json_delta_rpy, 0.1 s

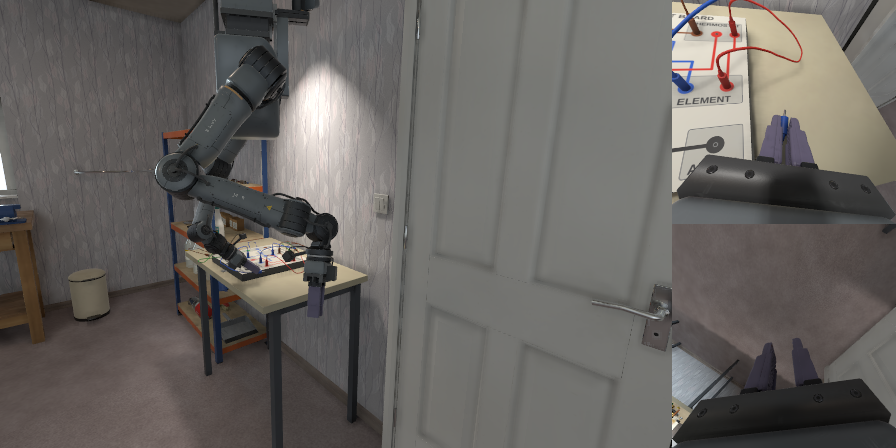R 154 -448 976, -11 -30 -95, 37 87 -32, 25. L -10 225 860, 76 17 -63, 21 -98 0, 11. Base. Camera 45 -1210 1355, 20 96 -20, 98 -20 2

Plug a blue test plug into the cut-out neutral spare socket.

{"left": {"position": {"x": 0.8, "y": 1.5, "z": 11.5}, "rotation": {"roll": -0.3, "pitch": 2.1, "yaw": 0.1}, "grip": 0.00}}
